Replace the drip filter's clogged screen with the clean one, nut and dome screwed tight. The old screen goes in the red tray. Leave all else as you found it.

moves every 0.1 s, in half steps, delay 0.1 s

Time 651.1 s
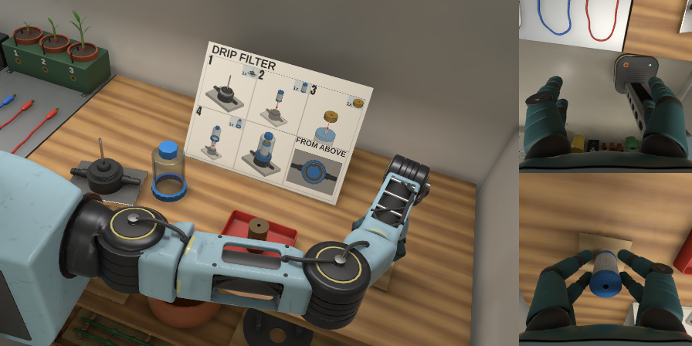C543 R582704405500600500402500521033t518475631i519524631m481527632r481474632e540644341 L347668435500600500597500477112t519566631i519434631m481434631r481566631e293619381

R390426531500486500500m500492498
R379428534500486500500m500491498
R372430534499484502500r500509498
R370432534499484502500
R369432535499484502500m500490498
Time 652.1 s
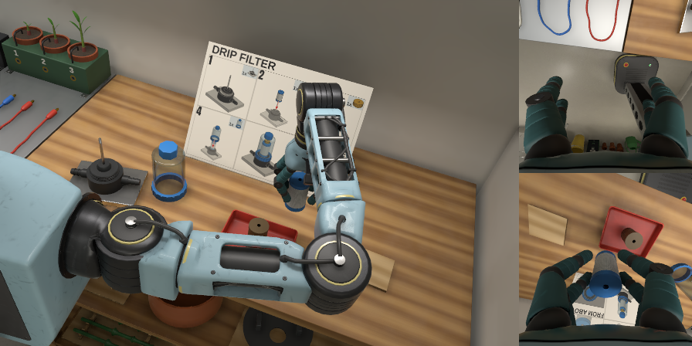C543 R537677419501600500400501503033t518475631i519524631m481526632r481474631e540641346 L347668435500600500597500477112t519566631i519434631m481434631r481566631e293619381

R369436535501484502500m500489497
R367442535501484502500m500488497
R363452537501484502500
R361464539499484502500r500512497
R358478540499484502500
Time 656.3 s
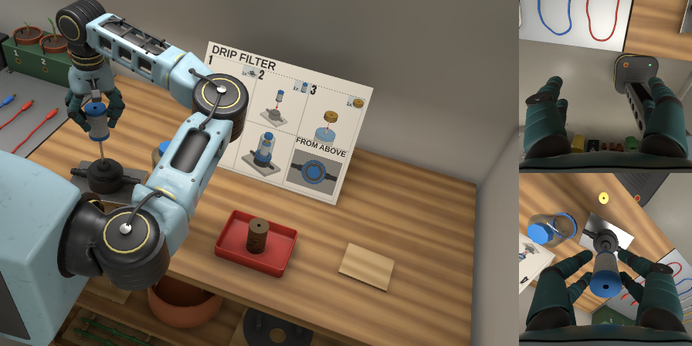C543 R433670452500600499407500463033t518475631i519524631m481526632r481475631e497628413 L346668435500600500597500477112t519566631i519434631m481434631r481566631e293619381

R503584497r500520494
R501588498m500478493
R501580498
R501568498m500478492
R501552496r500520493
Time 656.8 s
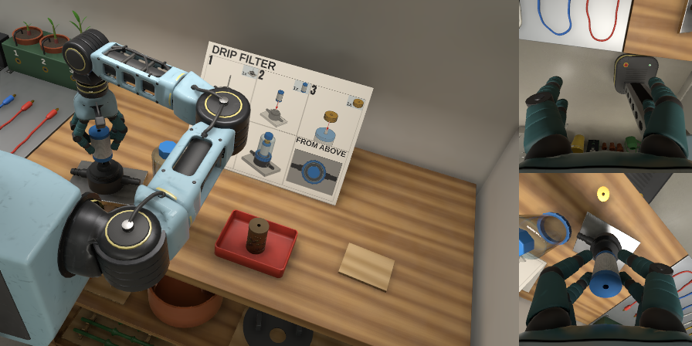C543 R433686452500600499407500463033t518475631i519524631m481526631r481475631e499635413 L346668435500600500597500477112t519566631i519434631m481434631r481566631e293619381

R501540498
R501528498m500478492r500521493
R501520498m500478492e500500500
R501512498e500498500
hold
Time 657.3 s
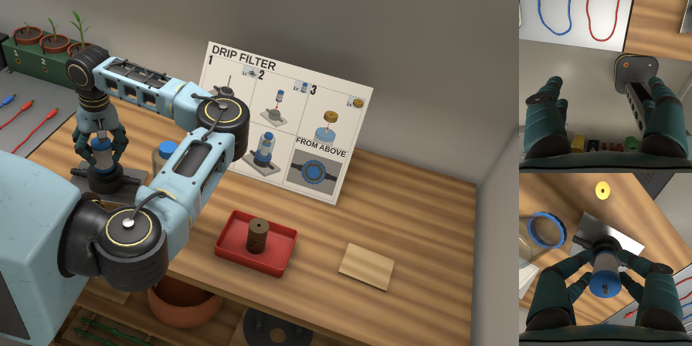C543 R433695452500600499407500463033t518475631i519524631m481525631r481474631e499639413 L346668435500600500597500477112t519566631i519434631m481434631r481566631e293619381

Rr500522493
Rm500477492
Rr500522492
hold
Rr500523492
Rt500488500i500513500m500489496r500510496
Rt500486500i500515500m500494497r500506497
Rt500488500m500496497r500503497
R501500498m500498498r500501498
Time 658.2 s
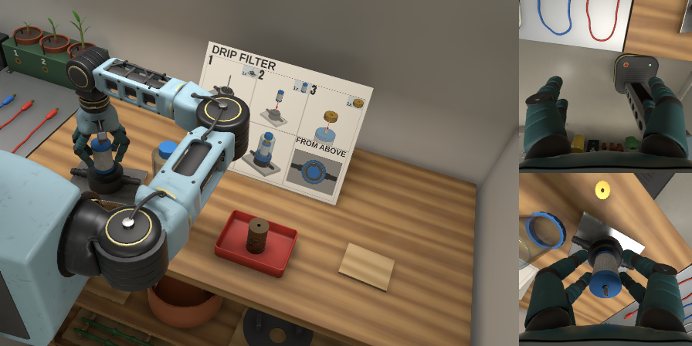C543 R433695452500600499407500463050t518467631i519532631m481526631r481474631e499639413 L346668435500600500597500477112t519566631i519434631m481434631r481566631e293619381

Rm500500499r500499499
Rm500502500r500497500
Rm500505500r500495501
Rm500506501r500493501
Rm500509501r500491501
Rm500508501r500493501
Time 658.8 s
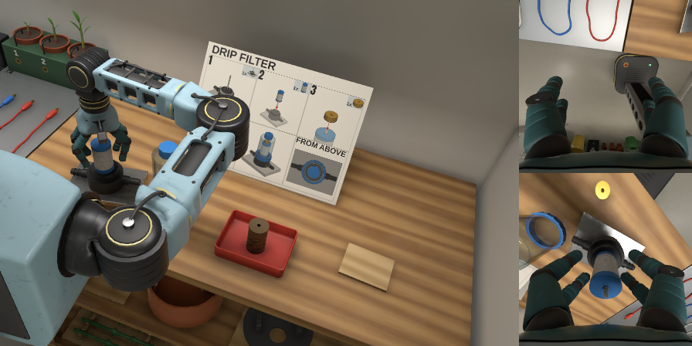C543 R433695452500600499407500463061t518461631i519539631m481532630r481467630e499639413 L346668435500600500597500477112t519566631i519434631m481434631r481566631e293619381

Rm500506501r500495501
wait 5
R501498498
R501494498
R503482497
R503462495
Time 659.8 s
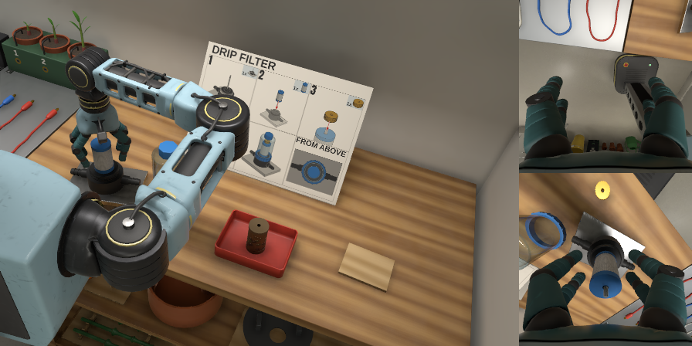C543 R433695452500600499407500463061t518461631i519539631m481539631r481461631e499639413 L346668435500600500597500477112t519566631i519434631m481434631r481566631e293619381

R507444488502496499500
R515430473502494499500
R526438451500488500500t500512500i500488500m500488500r500512500
R536460430500482500500t500508499i500488499m500488499r500512499
R545500415499476498500t500503500i500496500m500497500r500503500
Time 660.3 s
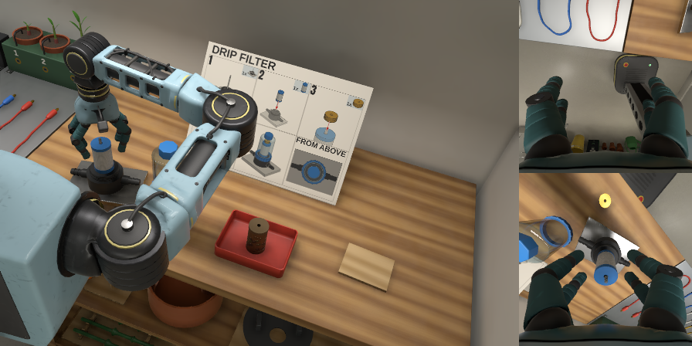C543 R435684447500600500408500460051t518467631i519534631m481534631r481466631e502635412 L346668435500600500597500477112t519566631i519434631m481434631r481566631e293619381

R545542410498472499500t500504500i500496500m500496500r500504500
R545580415498472499500t500513498i500483497m500482496r500518496e561532464
R539608423498470501500t500504500i500497500m500496500r500504500
R533618433498470501500t500510497i500485496m500485496r500516496
R529616440498472501500t500496501i500506501m500506501r500494501
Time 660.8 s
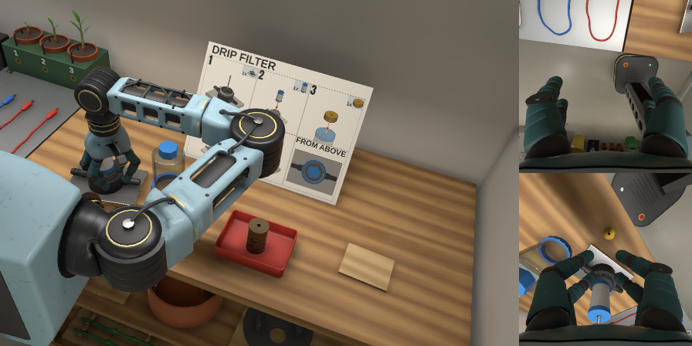C543 R442693433501600501416501445028t518477630i519521630m481521630r481479630e513638405 L346668435500600500597500477112t519566631i519434631m481434631r481566631e293619381

R524598452498478501500
R518572462500484500500m500509502r500491502
R511546474500490500500i500504501
R506524486500494500500
hold
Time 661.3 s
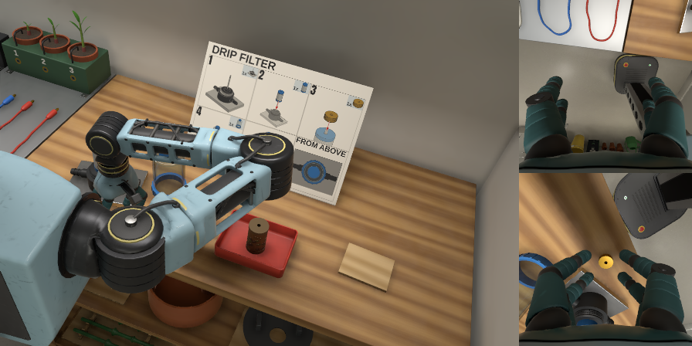C543 R447711424500600500425500434037t518473631i519526631m481526631r481474631e519647401 L346668435500600500597500477112t519566631i519434631m481434631r481566631e293619381

hold
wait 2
R502506499
R502512499
R502524499
R501534498
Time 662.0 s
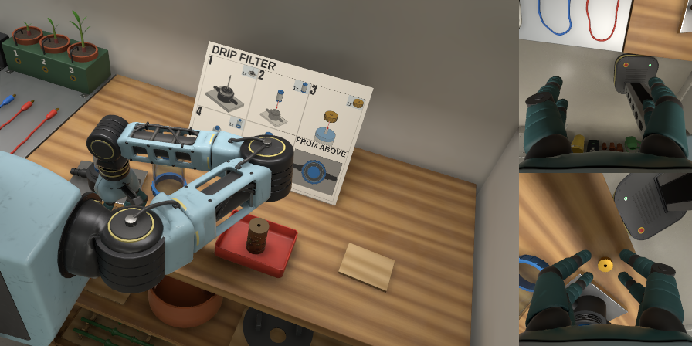C543 R447713424500600500426500433038t518473631i519527631m481527631r481473631e519648400 L346668435500600500597500477112t519566631i519434631m481434631r481566631e293619381

R501542498
R501542498
R501534498
R501524498
hold
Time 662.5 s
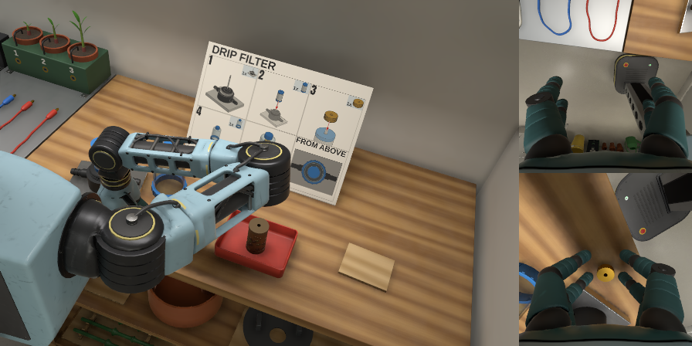C543 R447721424500600500426500433038t518473631i519527631m481527631r481473631e518651401 L346668435500600500597500477112t519566631i519434631m481434631r481566631e293619381

hold
hold
Rt500505500i500495500m500495500r500505500
hold
Rt500505500m500495500r500505500
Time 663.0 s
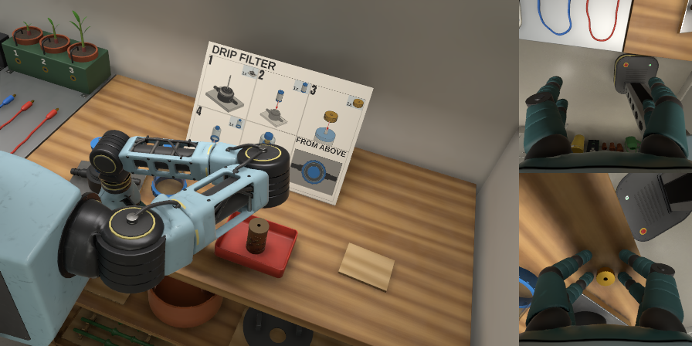C543 R447722424500600500426500433033t518476631i519525631m481525631r481475631e518652401 L346668435500600500597500477112t519566631i519434631m481434631r481566631e293619381

Rt500505500i500495500m500495500r500505500
Ri500496500m500495500r500504500
Rt500507498i500489497m500489497r500511497
Rt500515494i500477491m500476490r500524490
Rt500519491i500471485m500469484r500532484
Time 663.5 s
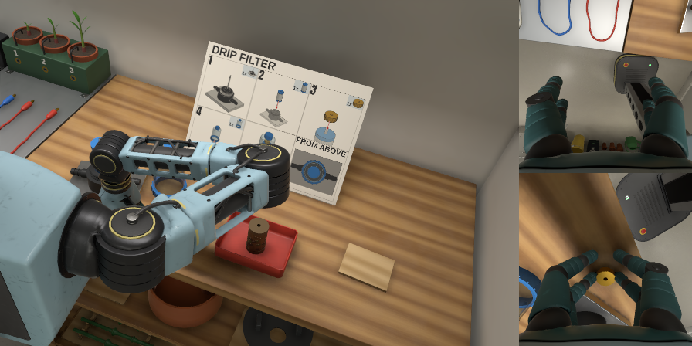C543 R447722423500600500426500433015t518484630i519515630m481519631r481481631e518652401 L346668435500600500597500477112t519566631i519434631m481434631r481566631e293619381

Rt500495502i500507503m500499500r500501500
Ri500514506
Rr500501500
Rm500497500r500503500
hold
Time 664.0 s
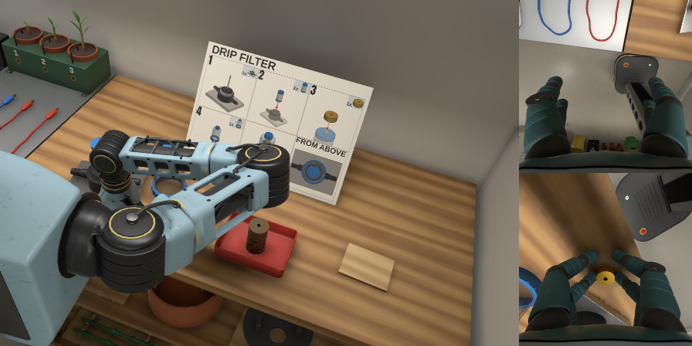C543 R447722423500600500426500433017t518483631i519516631m481520631r481480631e518652401 L346668435500600500597500477112t519566631i519434631m481434631r481566631e293619381

hold
R499490498m500496499r500504499
R500478500500498500500m500495499r500505499e501484502
R501458502500492500500e501474502
R499440504500486500500e499462504
R498426509500474500500m500494499r500506498e497460505
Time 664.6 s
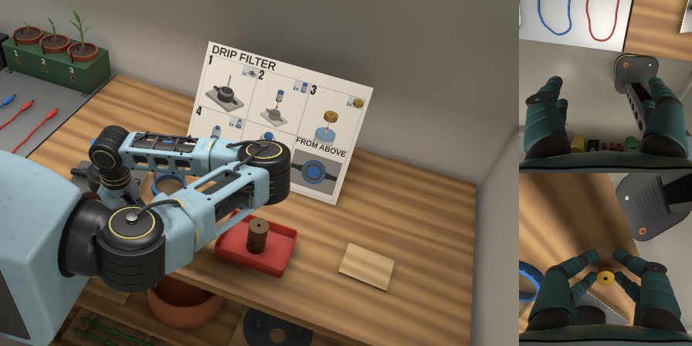C543 R447718424500600500427500431019t518482631i519517631m481520632r481480632e518650401 L346668435500600500597500477112t519566631i519434631m481434631r481566631e293619381

R495418512500466500500
R494414516500458500500m500494498
R493416519500452500500m500493498r500506498
R493416519500450500500r500507498
R493418519500448500500
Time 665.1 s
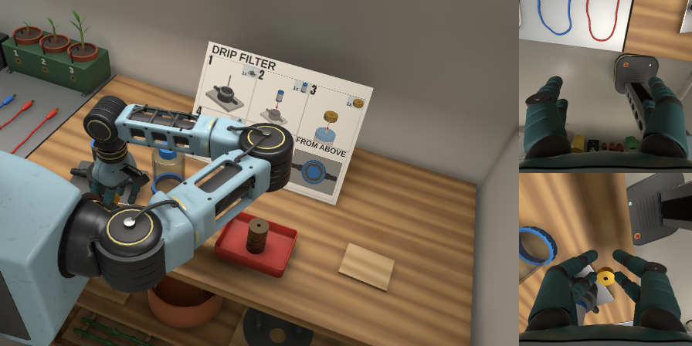C543 R446703427500600500447500415019t518482631i519517631m481520632r481480632e518642402 L346668435500600500597500477112t519566631i519434631m481434631r481566631e293619381

R493418519500448500500m500492497
R493418519500448500500
R493418521500448500500r500508497
R493420521500450500500m500492497
R492426525500450500500r500509497
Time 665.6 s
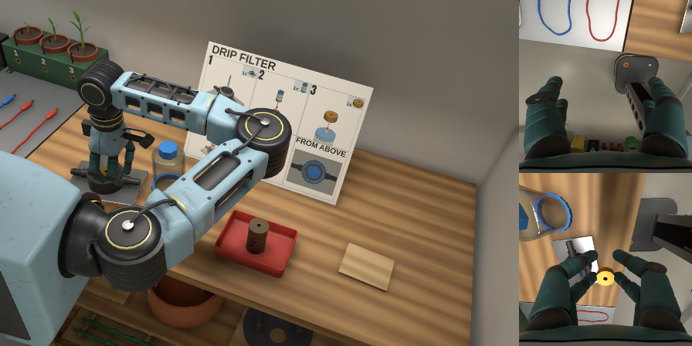C543 R444687431500600500479500402019t518482631i519517631m481519631r481480631e516636403 L346668435500600500597500477112t519566631i519434631m481434631r481566631e293619381

R488436532500450500500e477470513
R485452544502448499500m500491497
R480468555502448499500r500509497
R477484565502448499500r500510497
R476496571502448499500m500490497
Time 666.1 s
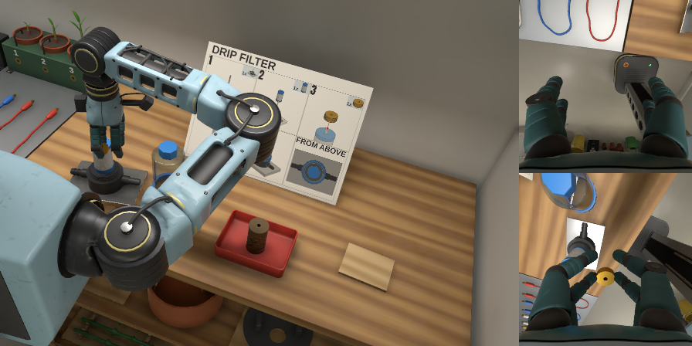C543 R441676440500600500514500401019t518482631i519518631m481519631r481480631e510631406 L346668435500600500597500477112t519566631i519434631m481434631r481566631e293619381

R475508574502450499500
R474516572502450501500
R477520565502454501500r500511497
R480522555502458501500
R487518541502468499500m500489497
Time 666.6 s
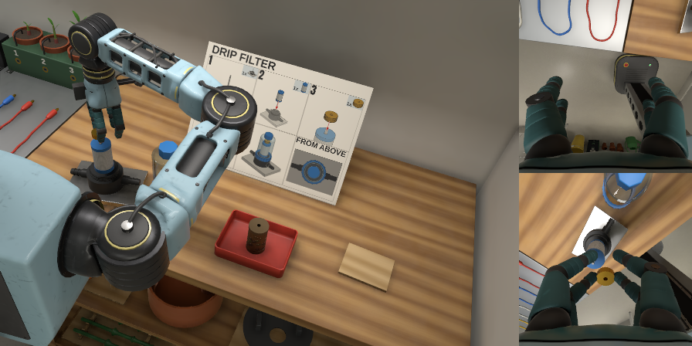C543 R436678454500600500547499412019t518482631i519518631m481519631r481481631e501633412 L346668435500600500597500477112t519566631i519434631m481434631r481566631e293619381

R492514529502478499500
R496510516r500512496
hold
R501502502m500488496
hold
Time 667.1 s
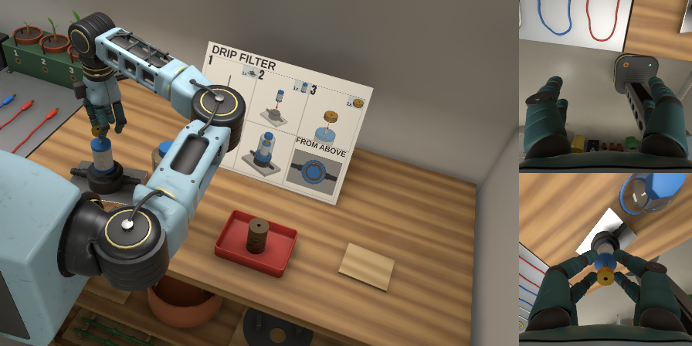C543 R435680459501600500557500418019t518482631i519518631m481519631r481481631e496635414 L346668435500600500597500477112t519566631i519434631m481434631r481566631e293619381

hold
R501498498r500513496
Rm500487496
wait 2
R501502498501496502500
R501504498501492502500m500486495r500513495
R499510498500490500500
R499514498500488500500r500514495
R499518498500488500500
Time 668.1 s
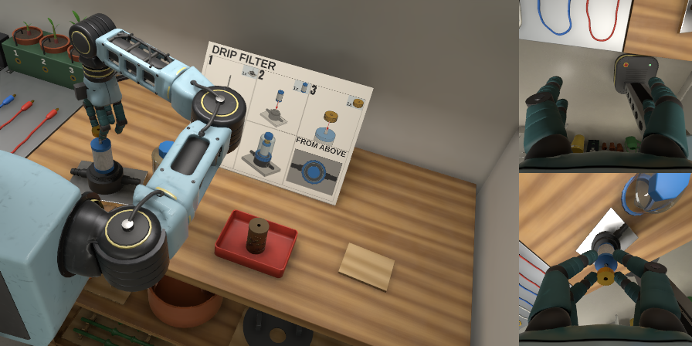C543 R435681459500600500560500420019t518482631i519518631m481519631r481481631e496635414 L346668435500600500597500477112t519566631i519434631m481434631r481566631e293619381

R502520499500490500500
R502518499m500485495
R501516498r500514495
R501512498
R501508498
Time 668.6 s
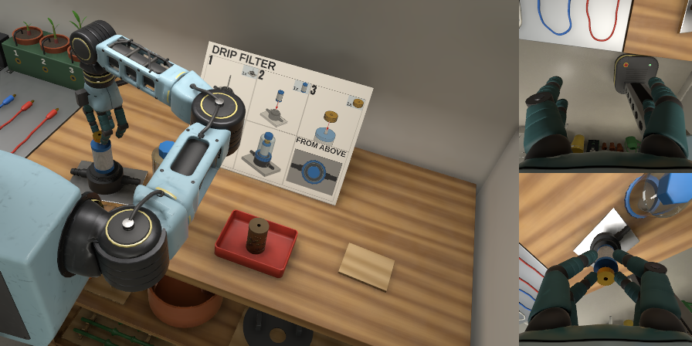C543 R435685459500600500564500423019t518482631i519518631m481519631r481481631e496637414 L346668435500600500597500477112t519566631i519434631m481434631r481566631e293619381

Rr500515495
Rm500484494
hold
hold
R504500493500528500500e505490496
R507500488500558500500m500484494
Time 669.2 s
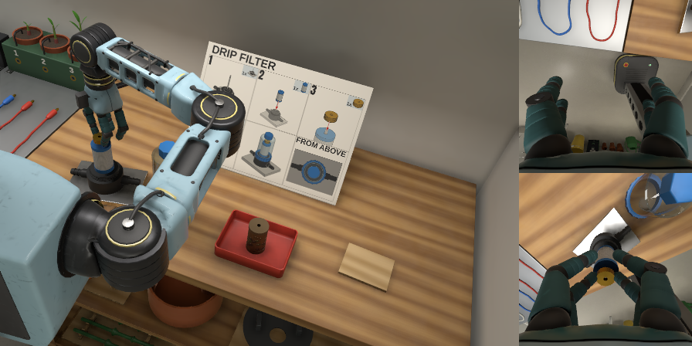C543 R435686459500600500564500423019t518482631i519518631m481519631r481481631e496638414 L346668435500600500597500477112t519566631i519434631m481434631r481566631e293619381

R510500483500594500500r500516494
R509500479500620500500m500484494
R506500476500634500500
R501500475500642500500m500483494e509492495
R497498474500644500500r500517494e505490496
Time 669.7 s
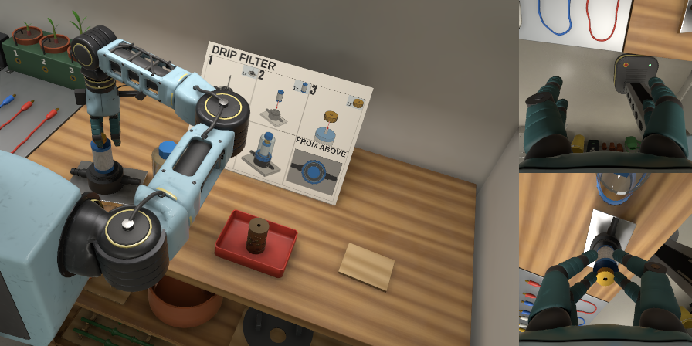C543 R436686457500600500510500401019t518482631i519518631m481519631r481481631e499637413 L346668435500600500597500477112t519566631i519434631m481434631r481566631e293619381

R493498475500644500500e503488497
R490500478500644500500e499490498
R484500482500646500500e490490503
R481500485500646500500r500518493e488492503
R480498487499646502500e487490504
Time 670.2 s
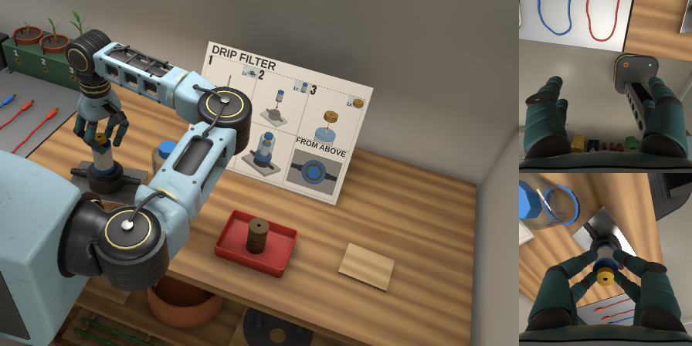C543 R434686453501600500423501436019t518482631i519518631m481519631r481481631e499634413 L346668435500600500597500477112t519566631i519434631m481434631r481566631e293619381

R479498493499644502500
R479498498501644502500
R480498502500644500500m500482494
R479500506500646500500r500518493e477490506
R482500509501646502500r500519493e479488506
